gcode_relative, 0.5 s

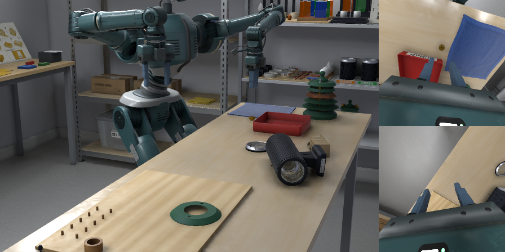R 442 -418 1004, 0 0 -100, 32 95 0, 60. L 363 176 905, 1 -1 -100, -37 93 -1, 38. Base. Camera 1707 -1483 1311, -70 67 -27, 69 72 -1

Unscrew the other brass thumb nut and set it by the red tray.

T2 G91 G1 X26.0 Y51.5 Z67.7 A0.5 B-0.2 C-57.9 S38.2
